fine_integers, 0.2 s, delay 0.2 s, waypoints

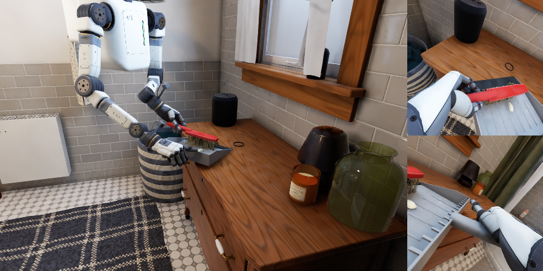R 477 -200 8, 40 16 -91, 92 0 40, 0, tips 64 96 79, 18 39 71, 5 37 68, -10 37 64, -24 37 55. L 321 11 70, 71 -26 -66, -4 -94 33, 12, tips 16 -31 124, 23 -62 126, 4 -53 125, -12 -53 122, -28 -54 109. Camera 943 -883 470, -45 81 -37, 87 49 1
47706,-19953,837,20218,20819,5897,0,6438,9621,7939,1801,3852,7056,523,3721,6829,-1028,3670,6366,-2384,3691,5473,32100,1130,6964,25986,1327,10840,1165,1566,-3097,12394,2292,-6245,12566,435,-5279,12498,-1234,-5279,12181,-2777,-5400,10914

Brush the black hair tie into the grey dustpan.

47705,-19974,845,20306,20864,5921,0,6420,9607,7932,1815,3971,6645,536,3748,6142,-1016,3849,5912,-2379,3685,5473,32827,1800,10327,25891,1295,10849,0,1768,-5863,11297,2015,-4059,11666,470,-4661,12192,-1235,-5274,12183,-2776,-5395,10915
